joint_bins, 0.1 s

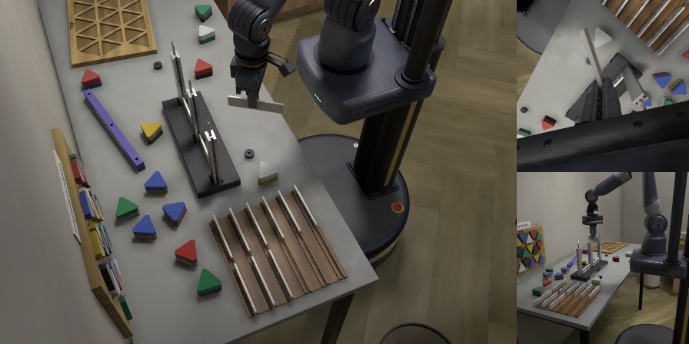R joints -25 19 102 1 60 60, 385 155 295, -1 0 -100, 57 82 0, 4. Torso joints 587. Base. Camera 676 913 1167, -21 -53 -82, -93 38 -1

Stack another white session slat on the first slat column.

133 130 124 128 130 137 0 128 128 128 128
